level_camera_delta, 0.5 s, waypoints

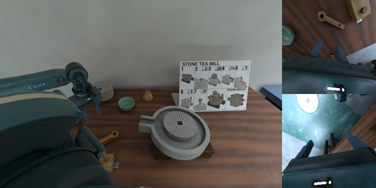R 461 233 -103, 0 100 0, -74 0 68, 110. L -216 404 363, 1 100 0, -72 1 -69, 44. Base. Head 42 38. Camera 542, 0 62 79, 100 0 0

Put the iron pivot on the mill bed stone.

R500500500 L375562553501457501500 B500500500
